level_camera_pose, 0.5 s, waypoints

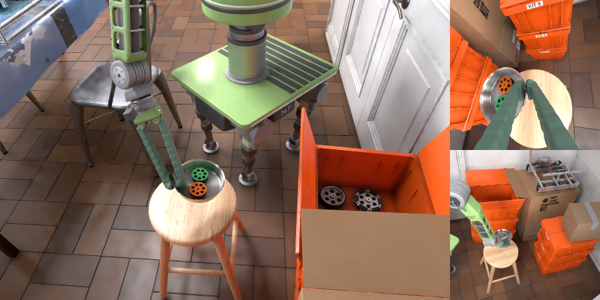R -183 715 566, 29 82 -50, -96 26 -12, 4. Camera 1318, -4 72 69, 100 5 0
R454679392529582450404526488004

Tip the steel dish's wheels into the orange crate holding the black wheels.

R472654384535581454406528478000
